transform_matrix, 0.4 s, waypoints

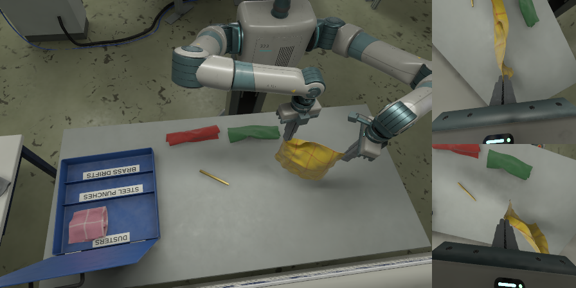R 516 -34 1209, 12 0 -99, -12 99 -2, 2. L 616 156 1209, -1 -3 -100, -89 45 -1, 2. Base. Camera 939 -376 2045, -45 8 -89, 12 99 4
right matrix: -0.984 -0.124 0.125 0.516 -0.125 0.992 0.000 -0.034 -0.124 -0.015 -0.992 1.209; gripper: 0.002
left matrix: -0.454 -0.891 -0.011 0.616 -0.890 0.454 -0.034 0.156 0.035 -0.005 -0.999 1.209; gripper: 0.002
base: 0.000 0.000 0.000

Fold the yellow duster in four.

right matrix: -0.974 -0.090 0.210 0.481 -0.091 0.996 0.002 0.011 -0.209 -0.017 -0.978 1.209; gripper: 0.000
left matrix: -0.729 -0.685 -0.001 0.649 -0.685 0.729 -0.007 0.162 0.006 -0.005 -1.000 1.203; gripper: 0.000
